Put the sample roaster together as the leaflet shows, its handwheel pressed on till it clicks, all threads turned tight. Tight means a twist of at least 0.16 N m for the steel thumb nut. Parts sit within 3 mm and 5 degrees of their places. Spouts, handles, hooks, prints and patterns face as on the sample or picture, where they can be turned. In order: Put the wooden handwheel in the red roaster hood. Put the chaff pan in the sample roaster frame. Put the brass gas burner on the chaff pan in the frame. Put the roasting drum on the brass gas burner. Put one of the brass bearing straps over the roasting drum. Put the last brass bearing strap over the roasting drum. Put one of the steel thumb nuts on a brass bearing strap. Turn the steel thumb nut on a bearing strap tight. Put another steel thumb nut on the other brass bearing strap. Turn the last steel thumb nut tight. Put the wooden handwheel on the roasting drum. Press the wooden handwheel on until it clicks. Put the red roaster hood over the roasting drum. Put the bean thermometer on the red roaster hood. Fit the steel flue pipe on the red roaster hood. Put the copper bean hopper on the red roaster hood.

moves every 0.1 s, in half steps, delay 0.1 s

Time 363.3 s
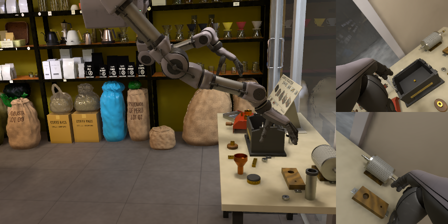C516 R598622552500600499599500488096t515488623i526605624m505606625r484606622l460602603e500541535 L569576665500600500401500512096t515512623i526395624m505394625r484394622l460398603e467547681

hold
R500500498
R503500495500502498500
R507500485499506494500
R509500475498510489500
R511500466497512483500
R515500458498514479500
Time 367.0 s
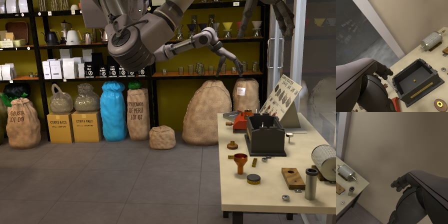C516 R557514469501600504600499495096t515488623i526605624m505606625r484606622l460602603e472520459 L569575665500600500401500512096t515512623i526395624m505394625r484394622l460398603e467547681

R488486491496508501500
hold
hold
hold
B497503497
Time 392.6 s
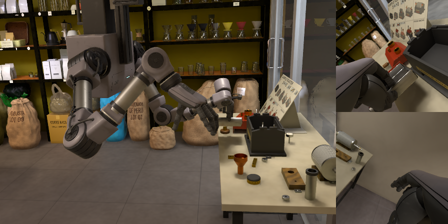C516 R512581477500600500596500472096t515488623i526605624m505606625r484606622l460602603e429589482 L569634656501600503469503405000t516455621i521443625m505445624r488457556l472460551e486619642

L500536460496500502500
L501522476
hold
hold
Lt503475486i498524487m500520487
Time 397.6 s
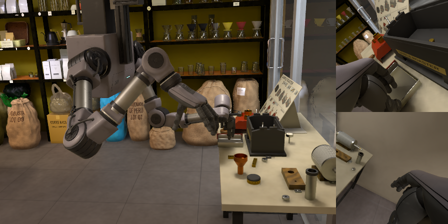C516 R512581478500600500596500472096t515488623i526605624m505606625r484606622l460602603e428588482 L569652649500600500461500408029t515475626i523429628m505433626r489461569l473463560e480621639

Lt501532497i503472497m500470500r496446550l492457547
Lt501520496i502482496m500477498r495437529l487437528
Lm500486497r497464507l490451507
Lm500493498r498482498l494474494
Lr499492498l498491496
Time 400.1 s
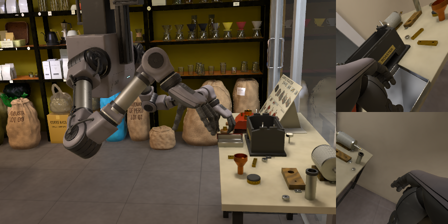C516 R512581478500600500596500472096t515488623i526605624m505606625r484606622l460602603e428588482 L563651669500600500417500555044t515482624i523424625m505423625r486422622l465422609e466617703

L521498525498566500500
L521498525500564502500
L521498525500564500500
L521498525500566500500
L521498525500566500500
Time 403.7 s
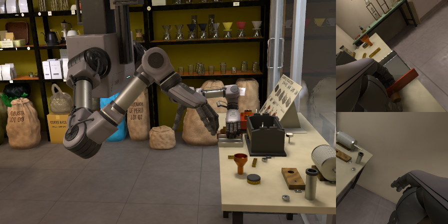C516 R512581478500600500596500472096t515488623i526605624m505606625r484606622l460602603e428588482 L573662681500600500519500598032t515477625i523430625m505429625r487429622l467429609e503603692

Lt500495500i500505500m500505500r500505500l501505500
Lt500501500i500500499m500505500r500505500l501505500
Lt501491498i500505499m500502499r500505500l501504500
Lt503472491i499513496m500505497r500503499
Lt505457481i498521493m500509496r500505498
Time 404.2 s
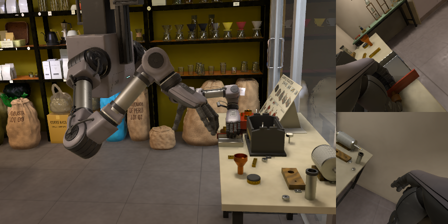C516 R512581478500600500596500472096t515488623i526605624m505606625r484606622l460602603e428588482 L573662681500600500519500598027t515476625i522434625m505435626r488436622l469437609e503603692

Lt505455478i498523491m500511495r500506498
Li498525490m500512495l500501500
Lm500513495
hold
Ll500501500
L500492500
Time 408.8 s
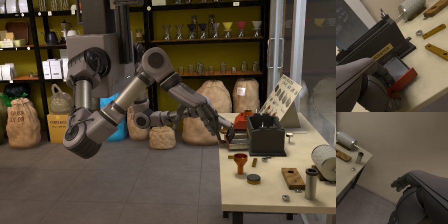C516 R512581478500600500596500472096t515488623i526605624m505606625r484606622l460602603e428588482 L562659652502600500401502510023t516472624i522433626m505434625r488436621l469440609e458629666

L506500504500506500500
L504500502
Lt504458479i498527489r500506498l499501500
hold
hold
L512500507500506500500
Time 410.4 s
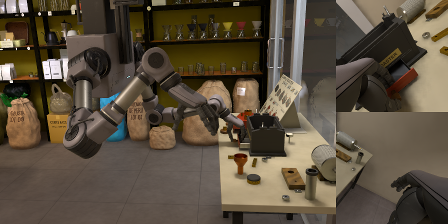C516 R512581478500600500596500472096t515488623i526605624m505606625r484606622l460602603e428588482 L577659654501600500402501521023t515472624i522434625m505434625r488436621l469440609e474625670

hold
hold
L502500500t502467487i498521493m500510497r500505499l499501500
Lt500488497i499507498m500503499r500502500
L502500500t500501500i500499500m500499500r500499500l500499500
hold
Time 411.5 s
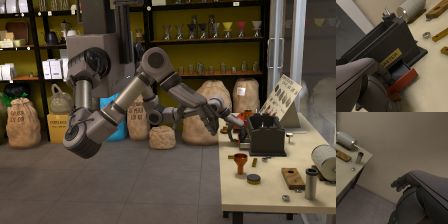C516 R512581478500600500596500472096t515488623i526605624m505606625r484606622l460602603e428588482 L578659654501600500402502520031t515476624i523430626m505431625r487432622l468436609e474625670

Lt500504500i500496500m500495500l498490500
Li500500499m500499500
Li500501500
Lt500499500
hold
L500490500
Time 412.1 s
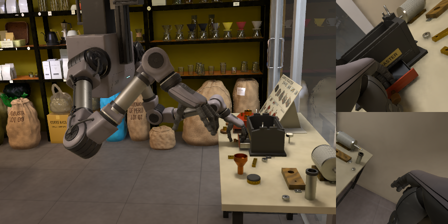C516 R512581478500600500596500472096t515488623i526605624m505606625r484606622l460602603e428588482 L578659654501600500402501521041t515481624i523425626m505425625r487425622l466425609e474625670

L500470500
L496458500500500498500
L486460501500498498500
L470474503498496496500
L454492504498494494500
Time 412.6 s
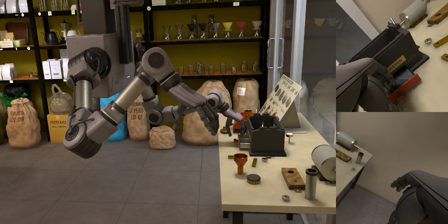C516 R512581478500600500596500472096t515488623i526605624m505606625r484606622l460602603e428588482 L576651654503600500402503519040t515481624i523425626m505425625r487425622l466425609e474625671

L444504505498492492500
L442508505498490492500
L454516504498492492500
L474532503
L490542500
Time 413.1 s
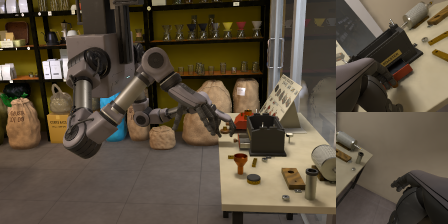C516 R512581478500600500596500472096t515488623i526605624m505606625r484606622l460602603e428588482 L563653655511599499401511512040t515481624i523425626m505425625r487425622l466425609e458628673

L504536500
L510526498
L516512499
L522504497
L530500497
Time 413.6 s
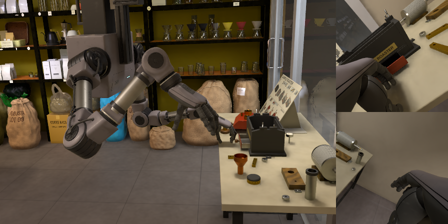C516 R512581478500600500596500472096t515488623i526605624m505606625r484606622l460602603e428588482 L564661655510599499401510513040t515481624i523425626m505426625r487425622l466425609e456628672

L534498496
L534498496
L534500496
L532500495
L526500495
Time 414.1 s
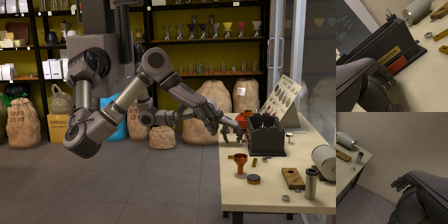C516 R512581478500600500596500472096t515488623i526605624m505606625r484606622l460602603e428588482 L573661654510599499401510513040t515481624i523425626m505426625r487425622l466425609e465628670

hold
L504500498
Lm500495501
Lm500494501
L504502498
L508502498500500500500m500493501
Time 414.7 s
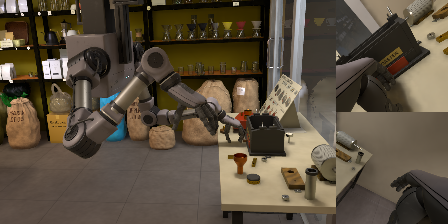C516 R512581478500600500596500472096t515488623i526605624m505606625r484606622l460602603e428588482 L576660654511599499401511512038t515481624i523425626m505430625r487425622l466425609e468627669

L512500497m500491501
L514500497m500490502
L512502495m500489502
L502500498500500500500m500489502
L500502496m500488503
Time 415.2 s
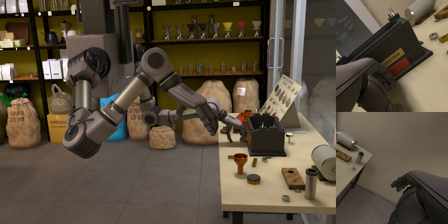C516 R512581478500600500596500472096t515488623i526605624m505606625r484606622l460602603e428588482 L577660654511599499401511512037t515481624i523428625m505430624r487425622l466425609e469627668

Li500497500m500489502
Lm500490502
Li500497500
hold
Li500497500m500491502
L494500492500502504500
L478492491498502504500i500496500
L468472493498502504500i500499500
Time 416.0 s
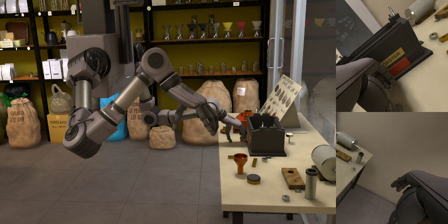C516 R512581478500600500596500472096t515488623i526605624m505606625r484606622l460602603e428588482 L577660654511599500401511512041t515481624i523425625m505423626r487425622l466425609e468627668

L468452499i500501500m500499500
L481430511500502502500i500502500m500506499
L491410522500504502500m500508499
L499400526500504502500i500501500m500506499
L501398530500506504500
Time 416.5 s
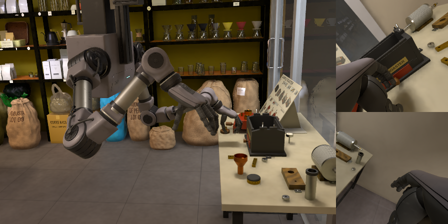C516 R512581477500600500596500472096t515488623i526605624m505606625r484606622l460602603e428588482 L571645655509600498401509513042t515481624i523425625m505423626r487425622l466425609e467627673

L503396530502508506500
L505398530502510508500
L505396530502510508500
L503398530502510508500
L503400530500510506500
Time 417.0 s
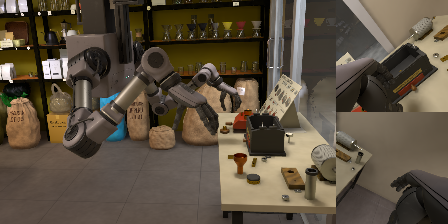C516 R512581477500600500596500472096t515488623i526605624m505606625r484606622l460602603e428588482 L571617663504600499402504521040t515481624i523426625m505425626r487425622l466425609e483617691

L505400530500510506500
L503402528500508504500
L503408526500504504500
L501422522500502502500
L501442516500502500500
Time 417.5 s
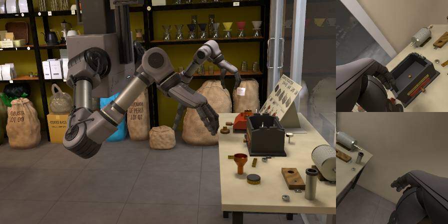C516 R512581478500600500596500472096t515488623i526605624m505606625r484606622l460602603e428588482 L571590671499600500404499528040t515481624i523426625m505425626r487425622l466425609e497597709

L502466510
hold
hold
hold
L500500500
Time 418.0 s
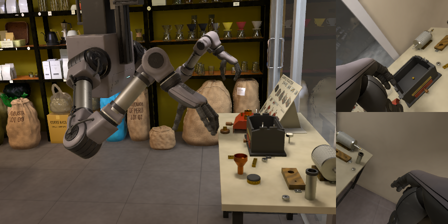C516 R512581477500600500596500472096t515488623i526605624m505606625r484606622l460602603e428588482 L572582674499600500404499529040t515481624i523426625m505425626r487425622l466425609e500590713

B500500501
B500499506
B501497515
B502496525
B502494534
B503492544
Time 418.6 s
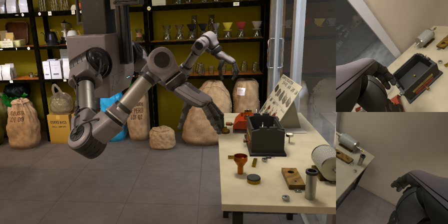C516 R518581480500600500597500476096t515488623i526605624m505606625r484606622l460602603e434588481 L569582679499600500403499525040t515481624i523426625m505425626r487425622l466425609e495590715

B503491552
B504490559
B504489565
B505488570
B505487574
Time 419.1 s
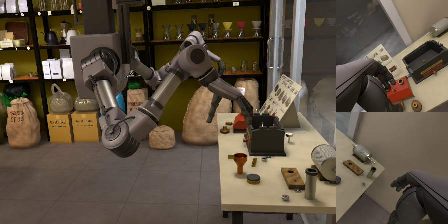C516 R543581497500600500600500497096t515488623i526605624m505606625r484606622l460602603e461589480 L553582702500600499400500504040t515481624i523426625m505425626r487425622l466425609e473590722

B505486577
B506486578
B506486581
B506487579
B505487576
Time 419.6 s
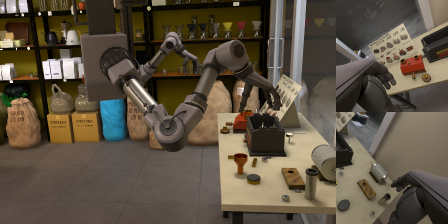C516 R573581529500600500597500526096t515488623i526605624m505606625r484606622l460602603e499589489 L522582727500600499403500475040t515481624i523426625m505425626r487425622l466425609e439590724

B505487574
B505488570
B504489564
B504491556
B503492549
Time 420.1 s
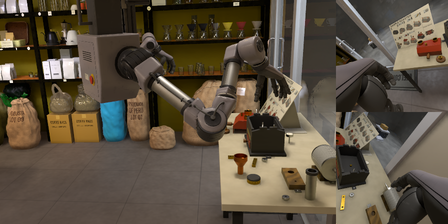C516 R590581565500600500586500551096t515488623i526605624m505606625r484606622l460602603e530589507 L488581742500600499413500450040t515481624i523426625m505425626r487425622l466425609e410590717

B502493540
B502494532
B502496522
B501498512
hold
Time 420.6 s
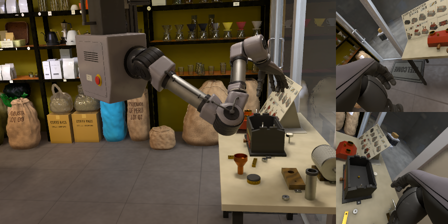C516 R596581585500600500578500563096t515488623i526605624m505606625r484606622l460602603e544589519 L469582746500600499422500438040t515481624i523426625m505425626r487425622l466425609e395590710

hold
hold
hold
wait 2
Rr500499500
Rr502482501l501495503
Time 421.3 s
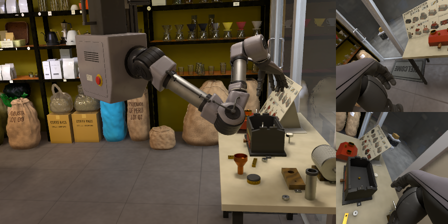C516 R596581586500600500577500563096t515488623i526605624m505606625r484606622l460602603e545588520 L468582747500600499422499437040t515481624i523426625m505425626r487425622l466425609e395590709

Rr504452490l507468506
Rr505438461l512441488
Rr503456449l511444462
Rl505470452
Rr500498480
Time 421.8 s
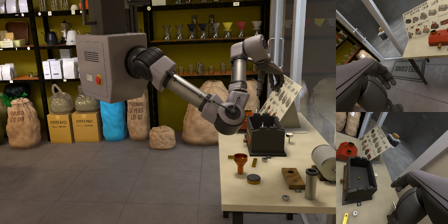C516 R596581586500600500577500563096t515488623i526605624m505606625r489542587l472544592e545588520 L468582747500600499422499437040t515481624i523426625m505425626r487425622l466425609e395590709

Rr500500492l500500490
R502502499t500501500i500499500m500499500l500500497
R512510485500506500500t500504501i500496501m500495500r500500498l500500498
R526520470500512500500t500508501i499493501m500492500
R543530452500520500500t500510501i499490501m500490500
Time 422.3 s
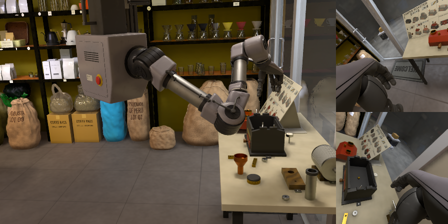C516 R597582585500600500579500562096t515489623i526604625m505605625r489540567l473537560e544587518 L468581747500600499422499437040t515481624i523426625m505425626r487425622l466425609e395590709

R556540442500524500500t500507500i499489500m500489500
R562546433500528500500t500505500i500496500m500495500
R561548431500528500500t500505500i500497500m500495500
R561554431500530500500t500508501i500498500m500497500
R552560437501530497500t500502500i500500499m500499500
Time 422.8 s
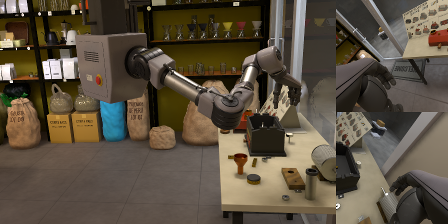C516 R611593569499600500590501543077t515501624i525592626m505592625r489540566l473537559e540576500 L468582747500600499422499437040t515481624i523426625m505425626r487425622l466425609e395590709

R545570439501532497500t500502500i500501500m500499500
R536576440499532498500t500499500i500499500
R524582447500530500500i500499500
R512586455500530500500
R492578468499526498500
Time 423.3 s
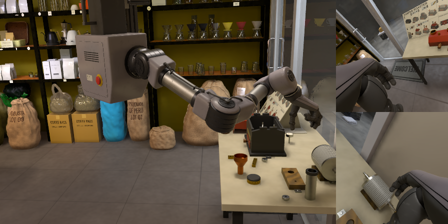C516 R623612553500600500599500515071t515504625i524590625m505590625r489540566l473537559e535579497 L468582747500600499422499437040t515481624i523426625m505425626r487425622l466425609e395590709

R470574479499522498500
R446562493500516500500
R427556503500512500500
R415550511500508500500
R406550516500506500500
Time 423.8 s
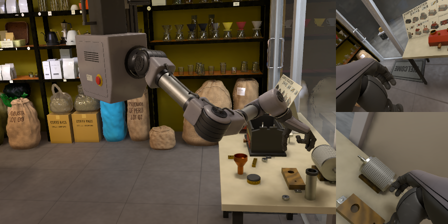C516 R613631548500600500600500496072t515504625i524591625m505590625r489540566l473537559e526584492 L468582747500600499422499437040t515481624i523426625m505425626r487425622l466425609e395590709

R406548519499506503500
R406548519499506503500
R410546518501506502500
R414544516500506500500
R430536513
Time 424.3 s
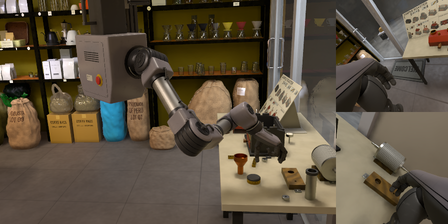C516 R587644553500600500600500490072t515504625i524591625m505590625r489540566l473537559e509596491 L468582747500600499422499437040t515481624i523426625m505425626r487425622l466425609e395590709

R451526509501502502500
R478512502501502502500
R496502500
R501500502
hold
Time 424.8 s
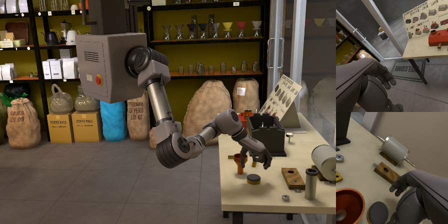C516 R576649555500600500599500488072t515504625i524591625m505590625r489540566l473537559e496606496 L468582747500600499422499437040t515481624i523426625m505425626r487425622l466425609e395590709

R500502500
R499518498
R500538500
R498550501
R498548501
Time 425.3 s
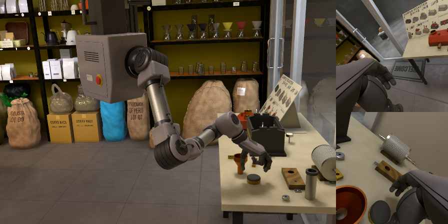C516 R576653555500600500599500488072t515504625i524591625m505590625r489540566l473537559e493609499 L468582747500600499422499437040t515481624i523426625m505425626r487425622l466425609e395590709

R500540500
R502532499
R500516500
R500506500
hold
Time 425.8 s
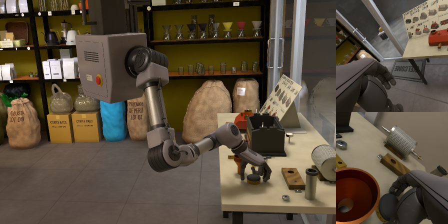C516 R576663555500600500599500488072t515504625i524591625m505590625r489540566l473537559e488614504 L468582747500600499422499437040t515481624i523426625m505425626r487425622l466425609e395590709

R500500500
Ri500498500m500499500
Rt500503500i499494500m500495500
hold
Rt500503500i499494500m500495500
Rt500503500i499495500m500495500
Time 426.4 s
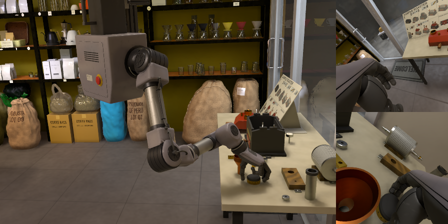C516 R576663555500600500599500488065t515506625i524586625m505586625r489540566l473537559e488614504 L468582747500600499422499437040t515481624i523426625m505425626r487425622l466425609e395590709

Rt500503500i500495500m500495500
Rt500503500i500495500m500495500
Rt500504500i500495500m500495500
Rt500504500i500495500m500495500
Rt500504500i500495500m500495500
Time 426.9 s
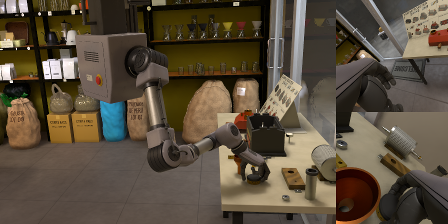C516 R576663555500600500599500488054t515510625i523578625m505579625r489540566l473537559e488614504 L468582747500600499422499437040t515481624i523426625m505425626r487425622l466425609e395590709

Rt500504500i500495500m500495500
Rt499500500i500499500m500499500
Rt500510499i500496500m500496499r500500499l500500499
Rt501522496i499491498m500492497r500500497l500500498
Rt502531494i499486497m500487496l500500497
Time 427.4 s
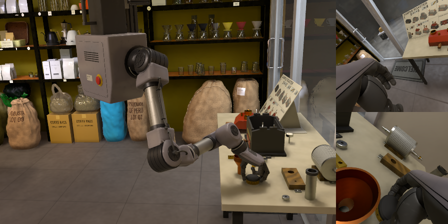C516 R576663555500600500599500488049t515511625i523575626m505575626r489540566l473537559e488614504 L468582747500600499422499437040t515481624i523426625m505425626r487425622l466425609e395590709

Rt503529494r500500497
Rt503530493i499483496m500484495r500500497l500500498
Rl500500498
Rr500500497l500500498
R500498500
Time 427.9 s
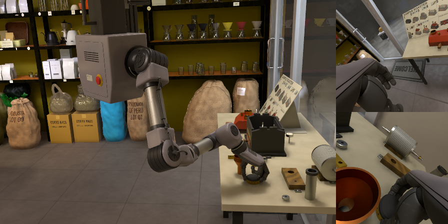C516 R576663555500600500599500488045t514514624i523575625m505574625r489540561l473537556e488614504 L468582747500600499422499437040t515481624i523426625m505425626r487425622l466425609e395590709

R500484500r500501497l500501498
R502468499
R504450502
R507432507t504530493r500501498l500501498
R517420523500496500500
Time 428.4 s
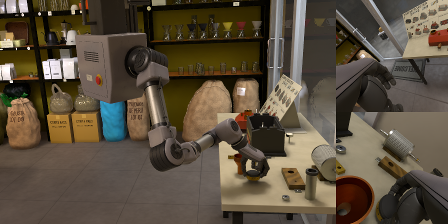C516 R576657555500600500599500488045t514514624i523574625m505574625r488541558l473538553e491612501 L468582747500600499422499437040t515481624i523426625m505425626r487425622l466425609e395590709

R528410537500494500500
R533406545498494501500
R533408545498494501500r500501500l500501499
R533404545500494500500
R534406543500494500500
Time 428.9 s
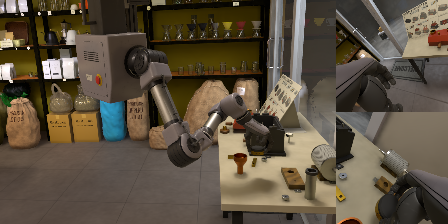C516 R583633564500600500600500492045t515514624i523574625m505574625r488542556l472539551e507611506 L468582747500600499422499437040t515481624i523426625m505425626r487425622l466425609e395590709

R534414547500492500500
R536422553500492500500
R538438564500490500500
R544456574500486500500
R546478585500484500500
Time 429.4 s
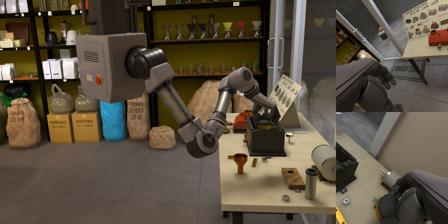C516 R592611578500600500600500500045t515514624i523574625m505574625r488543556l472540550e523615534 L468582747500600499422499437040t515481624i523426625m505425626r487425622l466425609e395591709

R545492590500482500500
R542498597499482498500
R538500599501482497500
R534502604502482499500
R529506600502482499500
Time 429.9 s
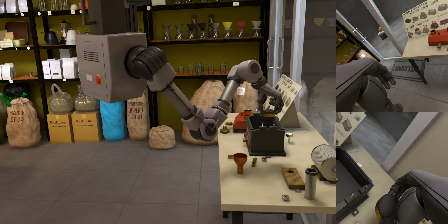C516 R604608604499600500599501517045t516514624i523575625m505574625r488543556l472540550e527612569 L468582747500600499422499437040t515481624i523426625m505425626r487425622l466425609e395591709

R523520594501484497500
R519538587501486497500
R513558577500488500500
R510574569502492499500
R508586566502494499500
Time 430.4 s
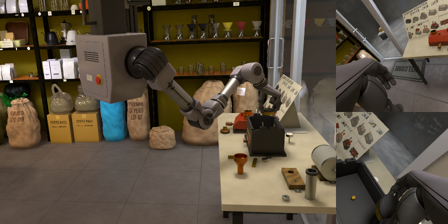C516 R610615628499600500595501531045t516514624i523575625m505574625r488543556l472540550e526606587 L468582747500600499422499437040t515481624i523426625m505425626r487425622l466425609e395591709

R507590560502494499500
R506588558502494499500
R505582553502494499500
R506566543502496499500
R505550530502498499500
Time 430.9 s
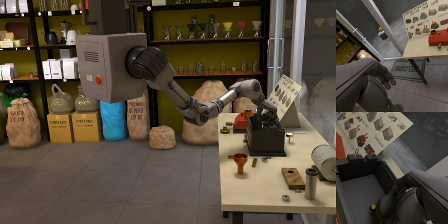C516 R612637646499600500593501538045t516514624i523575625m505574625r488543556l472540550e522604595 L468582747500600499422499437040t515481624i523426625m505425626r487425622l466425609e395590709

R501528513
R501510502
hold
hold
hold
